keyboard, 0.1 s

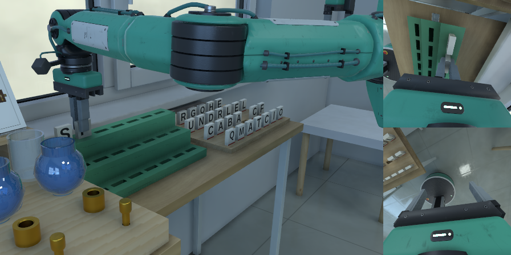R 500 103 1350, 0 100 0, 78 0 63, 110. L -238 269 798, 0 100 0, -79 0 62, 11. Base. Camera 369, 1 32 95, 100 -2 0

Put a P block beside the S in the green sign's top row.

L> z10
